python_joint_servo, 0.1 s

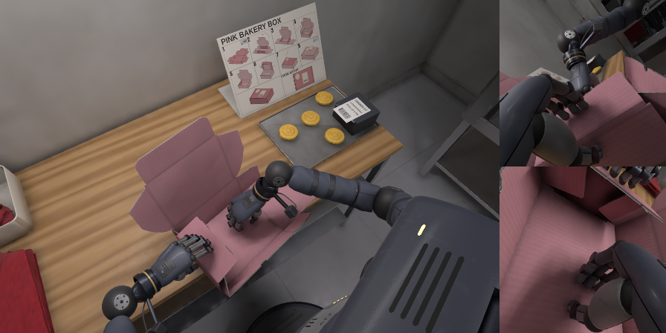R joints 31 27 -47 100 64 -72 -39, 450 -36 817, 1 1 -100, 9 100 1, 24, tips 16 29 124, 21 67 125, 4 68 125, -13 69 122, -28 71 109. L joints 1 39 -11 110 105 -63 -71, 407 133 893, 12 -59 -80, -14 79 -60, 51, tips 15 -14 125, 21 -79 126, 5 -81 125, -13 -79 122, -27 -82 109. Torso joints 712. Base. Camera 132 154 1728, 45 -29 -84, -54 -84 0
right.servo_j([0.548, 0.468, -0.822, 1.744, 1.117, -1.250, -0.681])
right.gripper.move(0.024)
right.move_thumb(0.016, 0.029, 0.124)
right.move_index(0.021, 0.067, 0.125)
right.move_middle(0.004, 0.068, 0.125)
right.move_ring(-0.013, 0.069, 0.122)
right.move_little(-0.028, 0.071, 0.109)
left.servo_j([0.009, 0.678, -0.189, 1.914, 1.835, -1.106, -1.239])
left.gripper.move(0.051)
left.move_thumb(0.015, -0.014, 0.125)
left.move_index(0.021, -0.079, 0.126)
left.move_middle(0.005, -0.081, 0.125)
left.move_ring(-0.013, -0.079, 0.122)
left.move_little(-0.027, -0.082, 0.109)
torso.move(0.712)
base.move(0.000, 0.000, 0.000)

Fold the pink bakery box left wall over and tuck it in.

right.servo_j([0.548, 0.467, -0.824, 1.738, 1.117, -1.250, -0.685])
right.gripper.move(0.028)
right.move_thumb(0.015, 0.026, 0.124)
right.move_index(0.021, 0.068, 0.125)
right.move_little(-0.027, 0.071, 0.109)
left.servo_j([0.014, 0.676, -0.199, 1.903, 1.824, -1.106, -1.237])
left.move_thumb(0.015, -0.015, 0.125)
left.move_middle(0.005, -0.080, 0.125)
left.move_ring(-0.012, -0.080, 0.122)
